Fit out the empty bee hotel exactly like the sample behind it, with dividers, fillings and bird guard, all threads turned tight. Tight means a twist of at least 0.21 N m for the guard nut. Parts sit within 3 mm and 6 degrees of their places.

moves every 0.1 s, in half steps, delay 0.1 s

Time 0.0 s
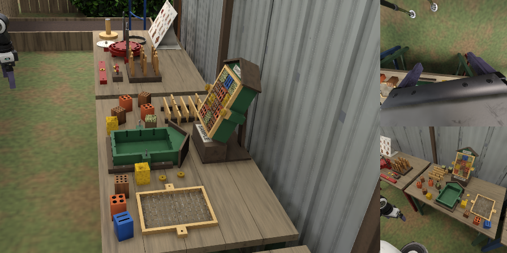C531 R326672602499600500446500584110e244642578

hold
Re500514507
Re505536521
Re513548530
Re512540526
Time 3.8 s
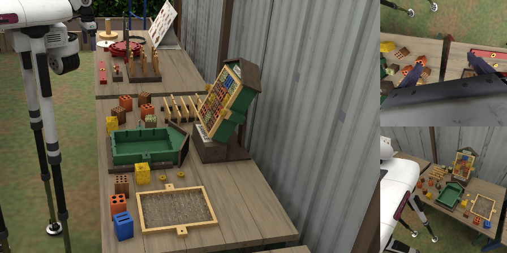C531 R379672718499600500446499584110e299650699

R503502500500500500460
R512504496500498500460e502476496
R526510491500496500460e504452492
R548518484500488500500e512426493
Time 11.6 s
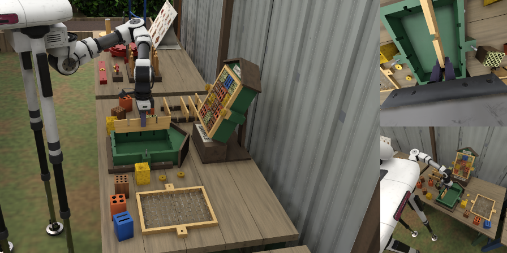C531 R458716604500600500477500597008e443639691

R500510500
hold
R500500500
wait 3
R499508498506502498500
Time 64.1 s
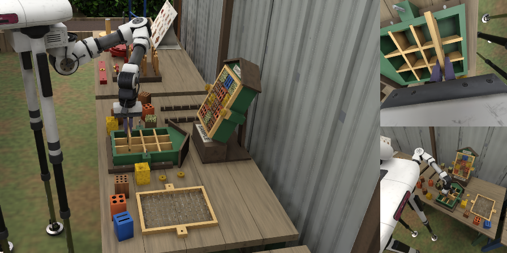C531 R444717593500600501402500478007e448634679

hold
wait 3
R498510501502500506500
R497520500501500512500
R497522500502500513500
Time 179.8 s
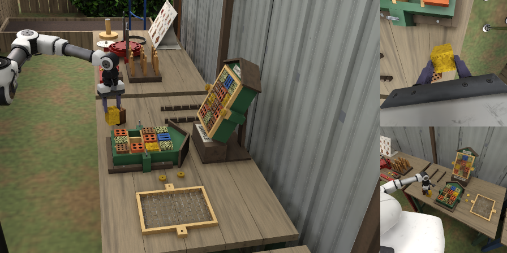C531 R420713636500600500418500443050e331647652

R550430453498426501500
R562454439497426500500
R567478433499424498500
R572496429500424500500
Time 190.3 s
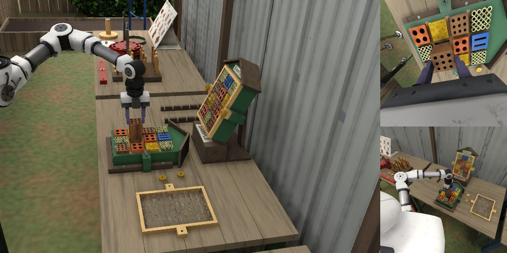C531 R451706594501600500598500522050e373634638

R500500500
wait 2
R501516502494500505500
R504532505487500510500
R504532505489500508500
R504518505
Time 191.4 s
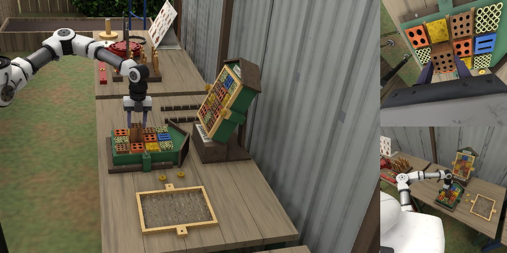C531 R452712595496600493597505522050e375639639

R495526494510500493500
R495538494510500493500
R496540495
R498532497
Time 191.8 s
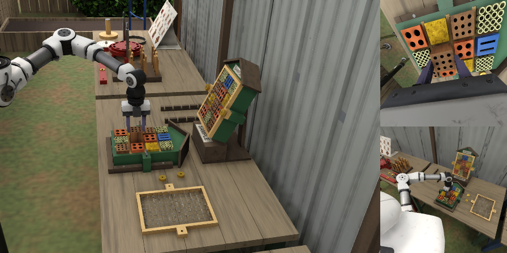C531 R452717594500600499598500522050e375639639

R499526498
R500524500
R500516500
R500510500
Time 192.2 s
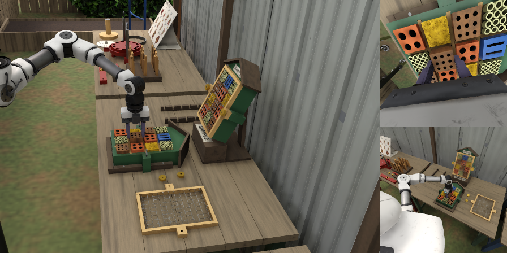C531 R451723594501600500598499522050e376642639

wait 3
R500500500500500500510
R500500500500500500506
hold
hold
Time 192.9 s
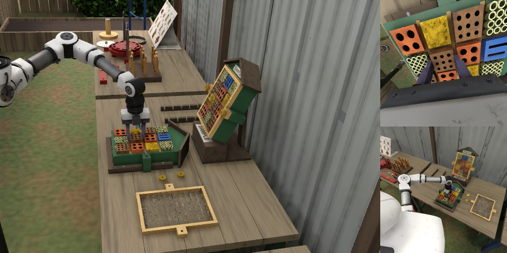C531 R451724594501600500598499522050e377643639

hold
hold
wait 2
R500486497
R506474491500500500492
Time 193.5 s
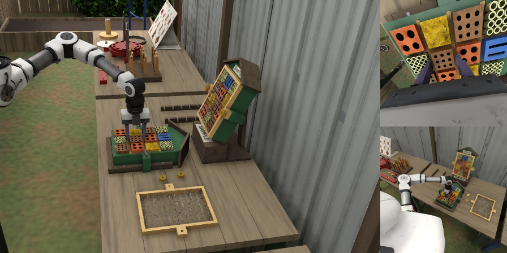C531 R451724594501600500598499522056e376643639

R520466470
R536468448
R553476426
R560484416501500502500
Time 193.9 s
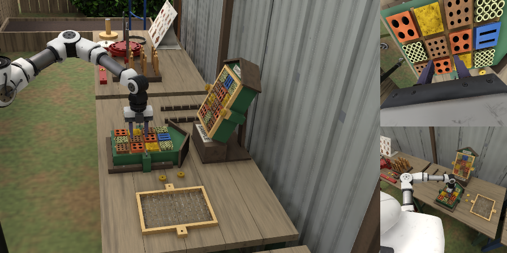C531 R458717584501600500598499522048e384640633

R564492408
R564496408
R564500408
R564504408
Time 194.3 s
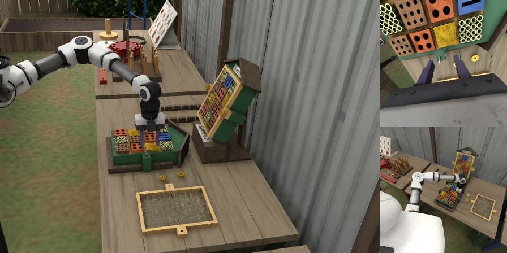C531 R471716566500600500598500522048e400642618

R562510409
R562518412
R560532416
R555548422500498500500
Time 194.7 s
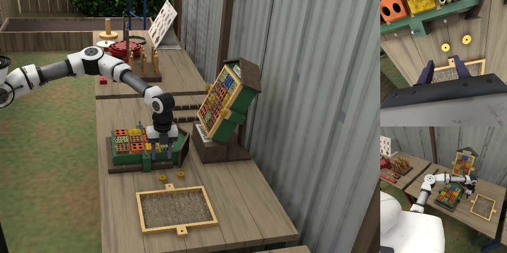C531 R483719549500600500598500522048e410645605

R540564440
R526570461
R514558482
R507540492
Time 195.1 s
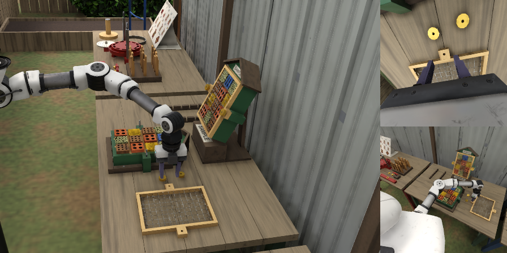C531 R490731538499600500597501523048e418655590

R502522499
hold
hold
hold
R500500500
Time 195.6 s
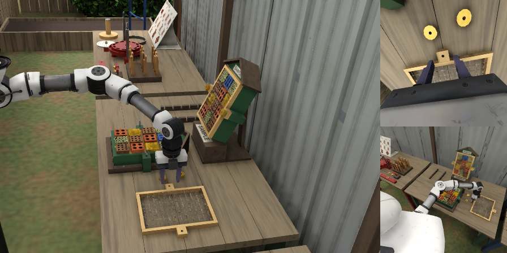C531 R491735538500600500597500523048e418658588

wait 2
R499512498
R499524498
R500536497500502500500
R502538499
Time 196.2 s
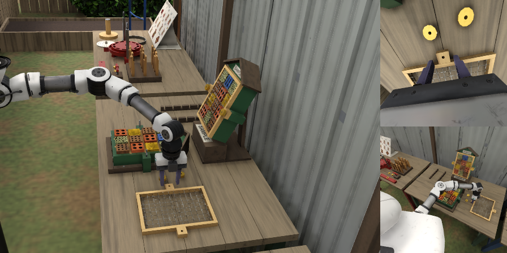C531 R490739537500600500597500522048e419660588

R500534500
R498526501
hold
R500504500
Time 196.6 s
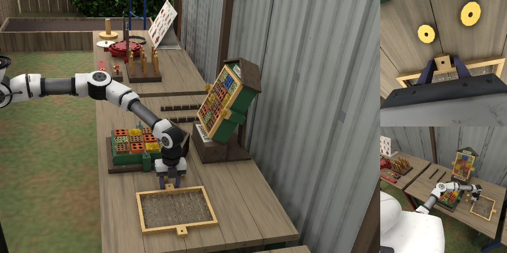C531 R490745537500600500598500522048e419663587

hold
R500500500500500500460
R500500500500500500460
R500500500500500500460
hold
R500500500500500500460
hold
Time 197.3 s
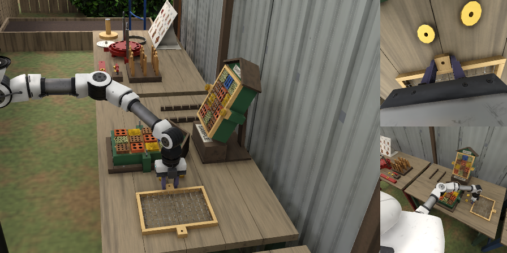C531 R490745537500600500598500522032e419663587

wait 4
R500486500500502500500
R500470500500508500500
R500450500500528500500
R498438501499552498500
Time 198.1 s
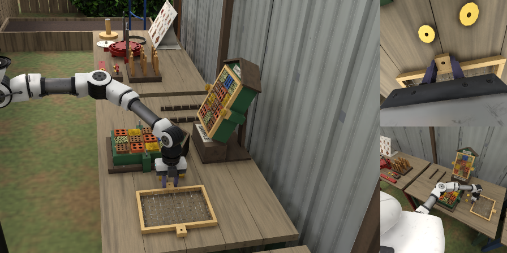C531 R490742537500600500598500520032e419661587

R498432501497570500500
R498432501498576501500
R496436501500576500500
R494436502500576500500
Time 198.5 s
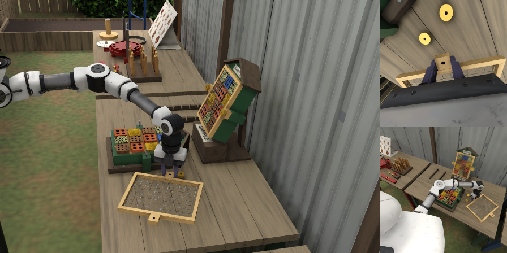C531 R490727538500600500595500469032e418654590

R491436504498578501500
R486438505498578501500
R482442509498578501500
R474446512498578501500
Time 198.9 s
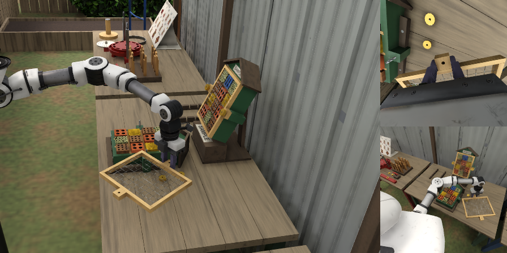C531 R488716538500600500569500428032e416649592

R462460516498578501500
R452476523500576500500e477490549
R447490529500576500500e473502557
R448496534500578503500e470504557
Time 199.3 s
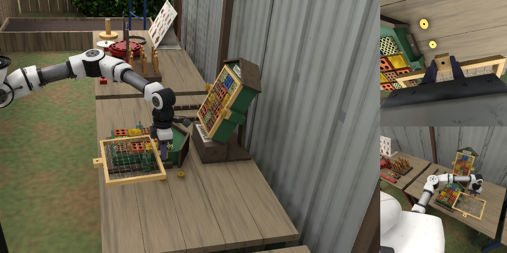C531 R481708542500600500520500402032e412645600

R451498541500578503500
R457498546501578502500
R468500554501578502500
R476502558500578503500
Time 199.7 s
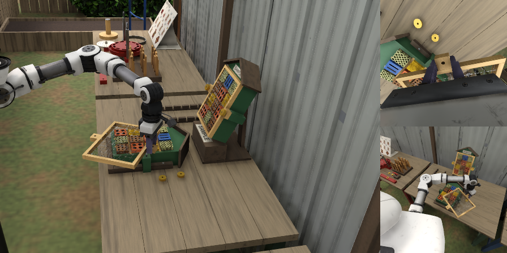C531 R471707550501600501464501407032e406645612

R480504560500576503500
R484510559500576500500
R488524551500576500500
R491536542501572502500
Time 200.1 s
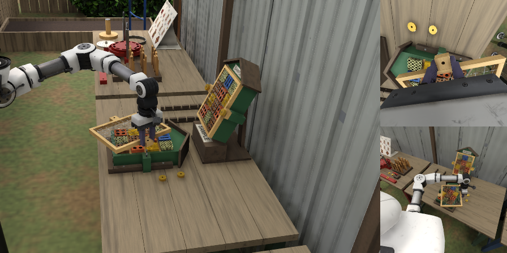C531 R466709563501600500416501445032e397649624

R493540525503554500500
R497532512503534500500
R498520504501516502500
R500508500
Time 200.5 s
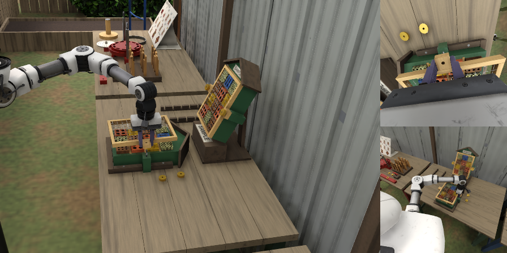C531 R465716568501600501403501475032e396652626

R500502500
R500500500502500499500
hold
hold
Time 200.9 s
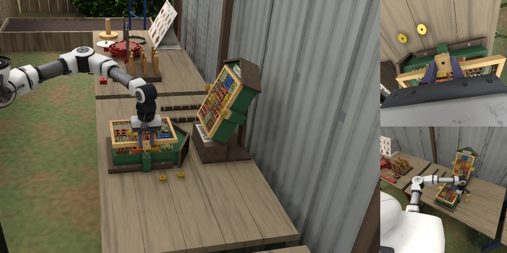C531 R465717568500600501402501478032e396653626

hold
R501506502507500502500
R504510502511500504500
R502510503510500503500
R498508504
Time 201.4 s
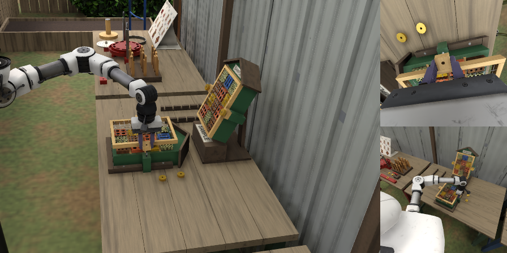C531 R465718568499600504402500478032e397652624

R497506502503500500500
R500504500
R502502499
R500500497
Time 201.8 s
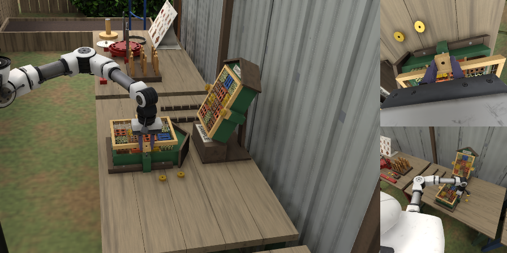C531 R465720568499600507402500478032e398652623

R499502498
R500504500
R500504503
R500500503500502500500
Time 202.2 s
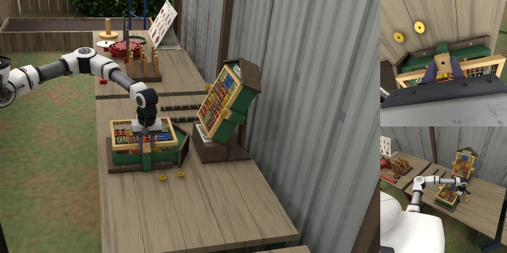C531 R465720568499600507402500478032e398653623

hold
R500500500500498500500
R500500500497498500500
R500500500
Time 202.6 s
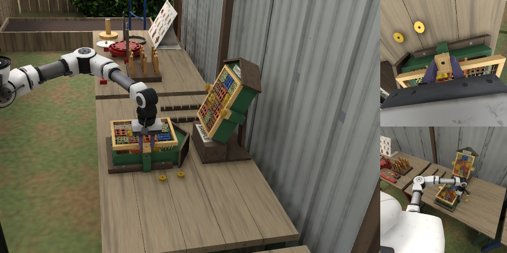C531 R465721568499600506402500478032e398653624

hold
hold
R500510500
R500522500
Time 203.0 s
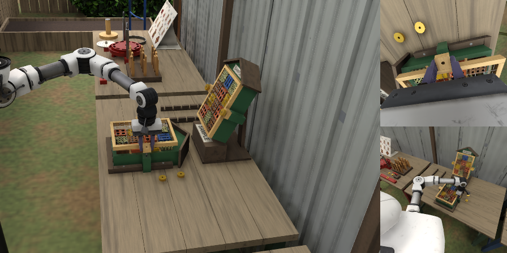C531 R465721568499600504402500478032e397653624

R500528500
R499526498
R500520500
R500514500
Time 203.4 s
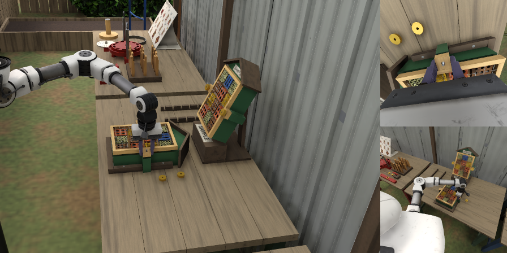C531 R465726568499600504402500478032e398656624

R500508500
hold
hold
R500502500500500500512
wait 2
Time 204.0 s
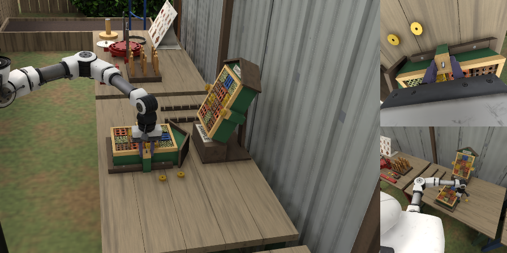C531 R465727568499600504402500478032e398657624

hold
hold
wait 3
R500486500
R500470500
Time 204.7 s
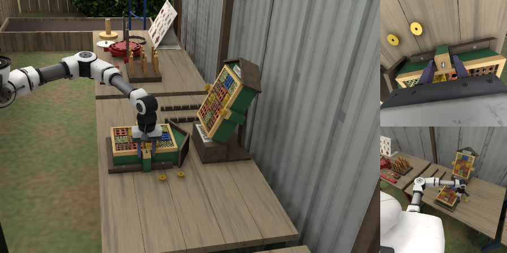C531 R465728568499600504402500478044e398657624

R503448498
R511438492500494500494
R538462467497468500500
R561502445497444500500
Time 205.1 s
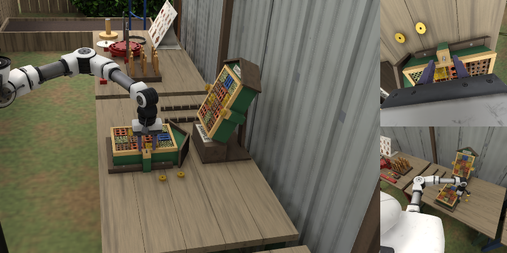C531 R467717567499600504403500475043e400652621

R570540433497430500500
R565558440498428497500
R546570458498432497500
R528572474498442497500
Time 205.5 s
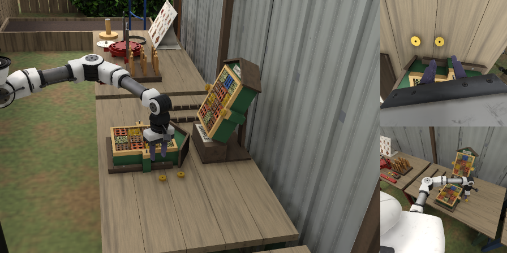C531 R480725555499600501426500432038e410658607

R513562488498458497500
R506542495499476498500
R503520500500488497500
R500508500
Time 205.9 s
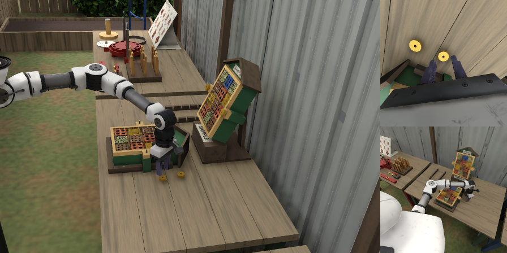C531 R483736552499600500447500415038e412663605

hold
hold
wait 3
R498510501
R497520500
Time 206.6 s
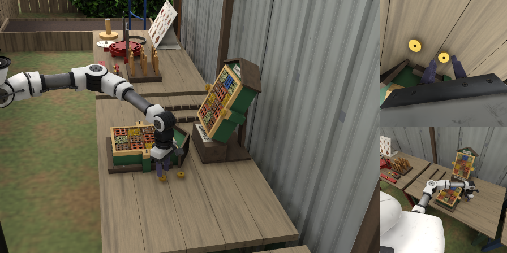C531 R483736552500600500447500415038e411663605

R497530500
R500532500
R501528502
R500522500
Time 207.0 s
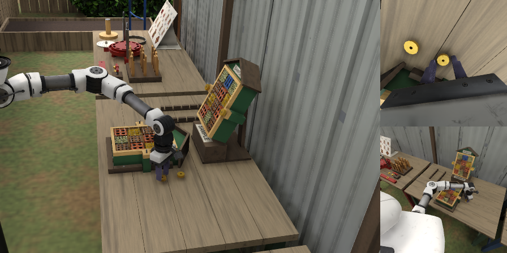C531 R483742552500600500447500415038e412667605

hold
hold
R500500500
R500500500500500500481
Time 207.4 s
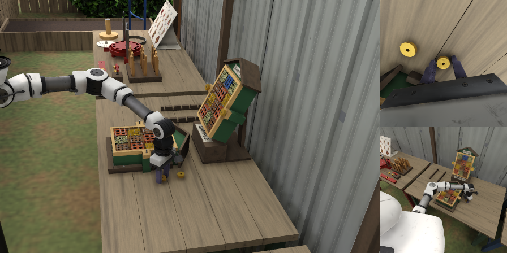C531 R483744552500600500447500415038e412667605

hold
hold
hold
hold
hold
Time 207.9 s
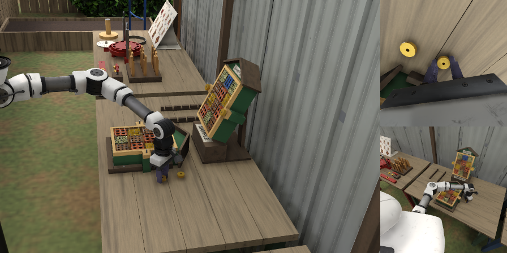C531 R483744552500600500447500415028e412667605

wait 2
R500484500500496500500
R500468500500488500500
R500456500500462500500
R498456501500436500500
R500454503500420500500
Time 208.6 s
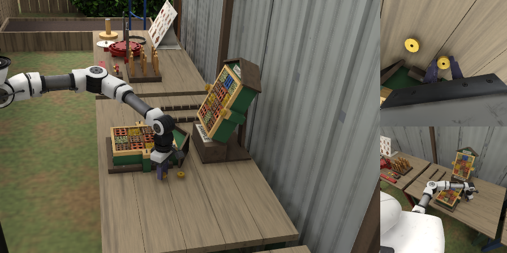C531 R483739552500600500458500409028e411665605

R500454503498418501500
R497454502500418500500e498484507
R495456504501416502500e495482506
R494458502500416500500
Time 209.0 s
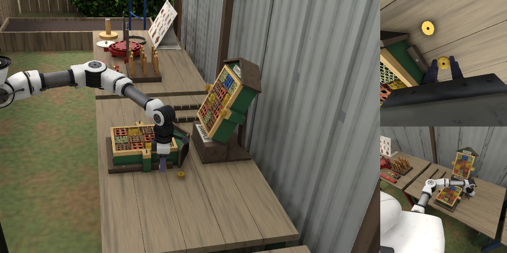C531 R482728553500600500521500402028e411659607

R494458505500416500500
R492454509500416500500
R487458510500416500500
R482464513500416500500
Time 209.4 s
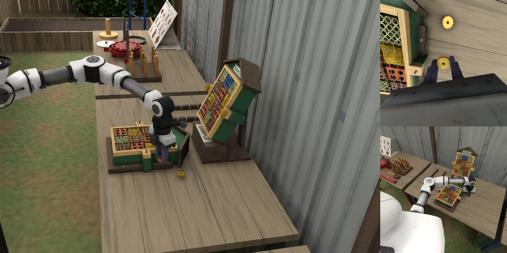C531 R480720554500600500572500431028e409653609

R477470517501418502500
R471480521501418502500
R465490523500416500500
R465498526500416500500
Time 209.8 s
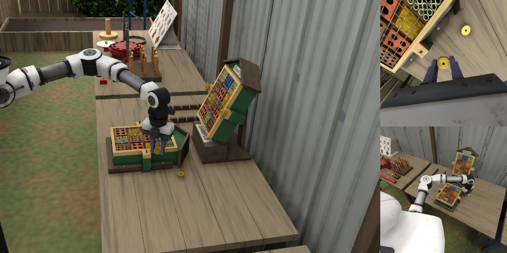C531 R476715557500600501597500475028e406649613

R465502526498418501500
R471506521498430501500
R476508518500446500500
R486508511500470500500
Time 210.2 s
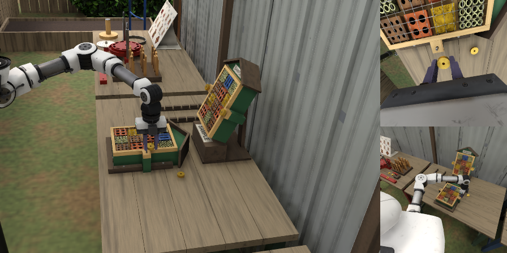C531 R469715563500600500594500535028e400646620

R494504505
hold
hold
hold
hold
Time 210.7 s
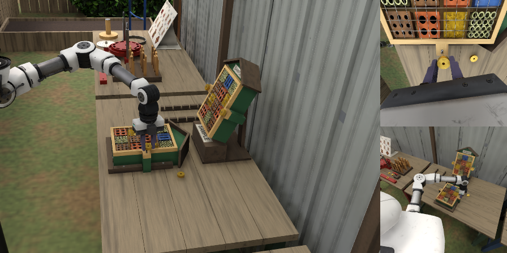C531 R467716564500600500590500543028e399646621

hold
R494502509
R490504517503500500500
R490506520
R493508515
R498510507
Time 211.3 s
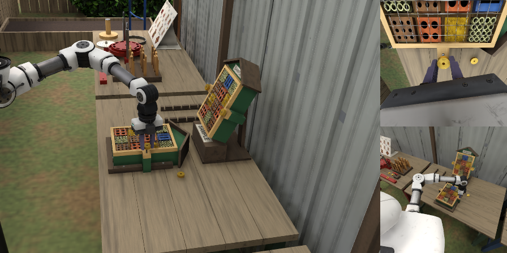C531 R466717566500600501590500543028e397645623

R500510503
R500508500
R500508500
hold
